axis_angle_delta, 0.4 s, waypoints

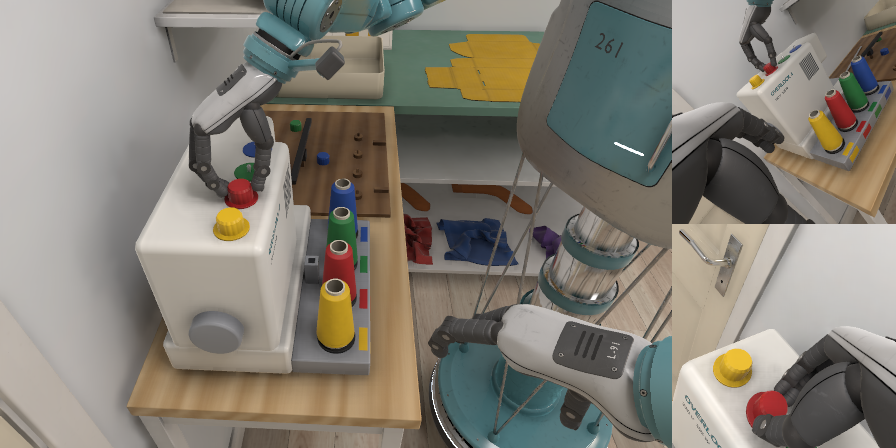R 639 -94 288, 3 16 -99, 99 -14 1, 25, tips 19 25 125, 16 67 126, 4 64 125. L 497 237 254, -4 -27 -96, -52 83 -21, 96, tips 15 12 123, 21 -106 124, 4 -106 125. Base. Camera 722 368 624, -31 -68 -66, -91 42 0

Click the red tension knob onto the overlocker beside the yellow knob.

right position: -1.7 -0.9 2.1; rotation: 0.78 0.53 -0.33 0.1; gripper: 4.3; thumb: -0.2 -0.7 0.0; index: 0.2 1.1 -0.1; middle: 0.0 1.1 -0.1
left position: 0.0 0.0 0.0
base: 0.0 0.0 0.0
